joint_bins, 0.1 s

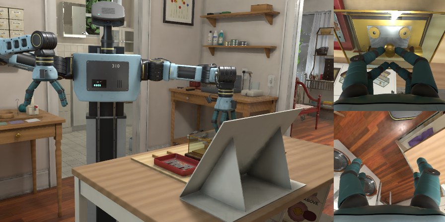R joints 113 57 -97 107 -74 98 144, 447 -235 241, 0 0 -100, 7 100 0, 112, tips 19 -66 131, 19 66 131, -19 66 131, -19 -66 131. L joints 81 70 -76 85 -95 94 137, 494 444 137, 2 1 -100, -54 84 0, 20, tips 19 18 130, 19 -17 131, -19 -7 128, -19 7 127. Torso joints 677. Base. Camera 1703 -63 435, -96 21 -18, 21 98 3

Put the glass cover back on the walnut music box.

128 128 128 128 128 128 128 255 128 128 128 128 128 128 128 128 128 128 128 128 130 128 129 128 128 131 128 105 128 139 128 128 118 128 128 114 130 128 142 130 128 128 128 128
